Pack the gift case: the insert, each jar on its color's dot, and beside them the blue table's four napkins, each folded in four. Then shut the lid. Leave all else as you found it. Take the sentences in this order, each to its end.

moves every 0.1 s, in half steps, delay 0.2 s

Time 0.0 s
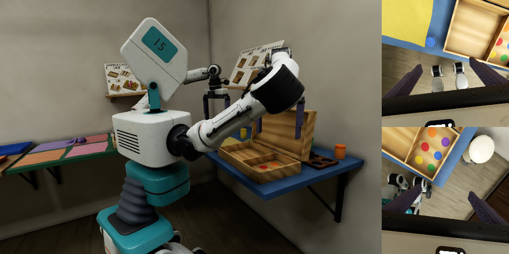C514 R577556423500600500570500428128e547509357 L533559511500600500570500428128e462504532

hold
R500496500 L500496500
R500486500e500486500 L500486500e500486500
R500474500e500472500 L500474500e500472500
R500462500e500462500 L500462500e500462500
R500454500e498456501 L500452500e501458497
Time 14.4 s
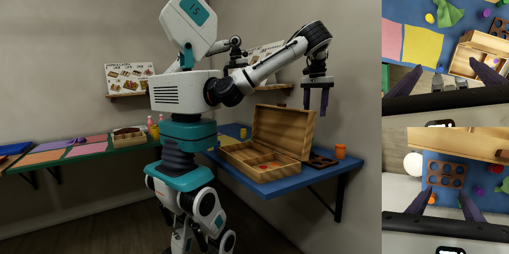C514 R645555482499600499463501593072e603477421 L568522545500600500570500428128e496467566

R494596497e515532503
R495584498e513528507
R496568497
R496552497
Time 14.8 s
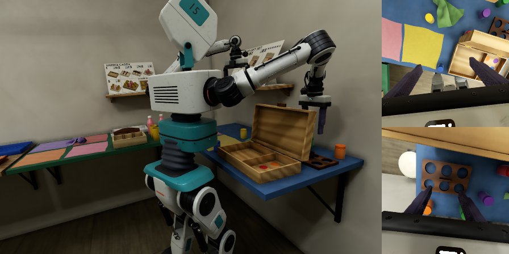C514 R644576482500600500463500593072e606484422 L568521545500600500570500428128e496467566

R497536499
R498518501
hold
hold
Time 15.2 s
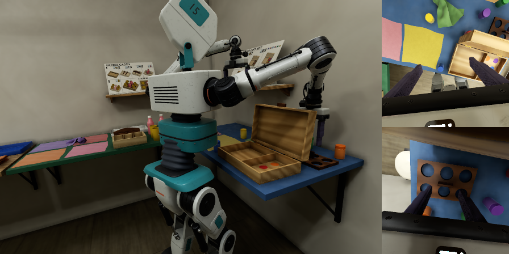C514 R643588481500600500463500593072e608488424 L567521545500600500570500428128e496467566

hold
R499510498
R499522498500500500495
R496536497
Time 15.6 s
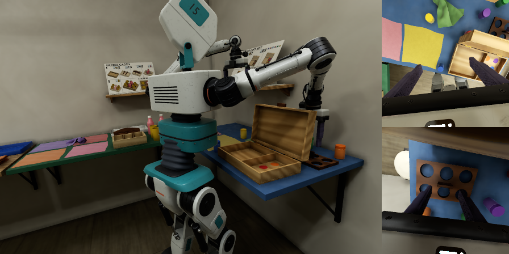C514 R643589481500600500463500593072e608488424 L567521545500600500570500428128e496467566

R495544498500500500493
R496548497
R499548498
R500540500
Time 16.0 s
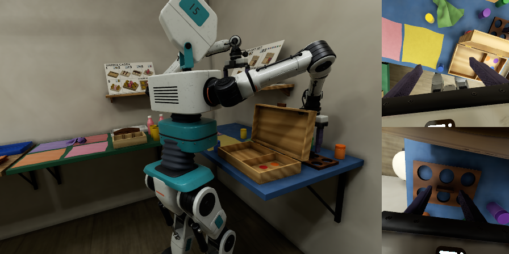C514 R642597481500600500463500593065e609490425 L567521545500600500570500428128e496467566

R500528500
R500512500
hold
hold
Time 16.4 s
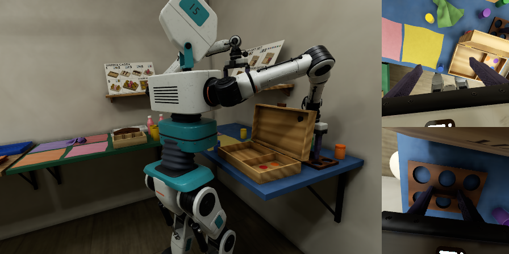C514 R642605481500600500463500593065e611494428 L567521545500600500570500428128e496467566

R500500500500502500460
R500500500500500500460
R500500500500500500460
R500500500500500500460
R500500500500500500490
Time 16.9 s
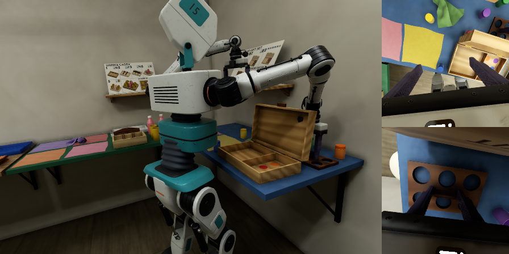C514 R642605481500600500463500593059e611494428 L567521545500600500570500428128e496467566

R500500500500500500490
R500500500500500500490
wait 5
R500488500
R501474502
R504458503
R505444502e493484483
